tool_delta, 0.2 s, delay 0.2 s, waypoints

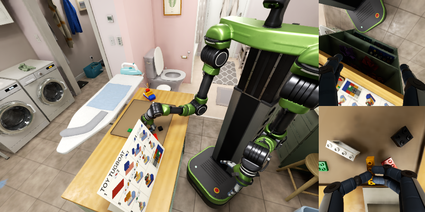R -133 828 698, -5 100 1, 97 5 -25, 0, tips 0 -9 129, 12 8 131, -12 7 131. L 299 775 325, -25 92 31, -6 31 -95, 126, tips 0 75 145, 12 -74 147, -12 -74 147. Base. Camera 880, -4 65 76, 100 6 0

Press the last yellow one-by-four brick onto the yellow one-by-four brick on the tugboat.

R579476466501502515500t500508495i500494496m500495497 L500499500499500499500 B500500500
